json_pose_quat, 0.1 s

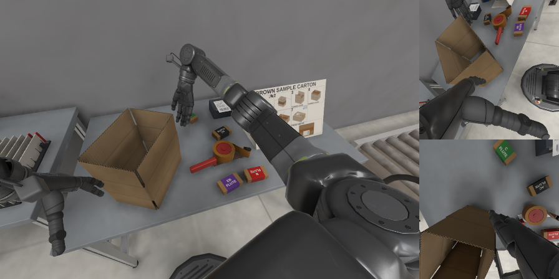R 578 -181 274, -33 85 -40, 19 -35 -92, 23, tips 55 104 74, 25 135 106, 5 148 107, -16 137 106, -37 110 98. L 336 152 281, -30 30 -91, -64 64 42, 96, tips 84 25 93, 24 -125 114, 4 -148 107, -17 -140 103, -34 -109 99. Base. Head -32 46. Camera 68 -43 670, 58 -37 -73, -53 -85 1
{"right": {"position": [0.578, -0.181, 0.274], "rotation": [0.540, -0.818, -0.175, 0.089], "gripper": 0.023, "thumb": [0.055, 0.104, 0.074], "index": [0.025, 0.135, 0.106], "middle": [0.005, 0.148, 0.107], "ring": [-0.016, 0.137, 0.106], "little": [-0.037, 0.110, 0.098]}, "left": {"position": [0.336, 0.152, 0.281], "rotation": [0.082, 0.372, -0.902, -0.201], "gripper": 0.096, "thumb": [0.084, 0.025, 0.093], "index": [0.024, -0.125, 0.114], "middle": [0.004, -0.148, 0.107], "ring": [-0.017, -0.140, 0.103], "little": [-0.034, -0.109, 0.099]}, "base": [0.000, 0.000, 0.000], "head": [-0.560, 0.803]}

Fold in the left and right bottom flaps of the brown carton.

{"right": {"position": [0.585, -0.148, 0.310], "rotation": [0.537, -0.781, -0.311, 0.065], "gripper": 0.024}, "left": {"position": [0.335, 0.150, 0.281], "rotation": [0.082, 0.368, -0.904, -0.202], "thumb": [0.069, 0.031, 0.101], "index": [0.023, -0.125, 0.114]}, "head": [-0.558, 0.803]}
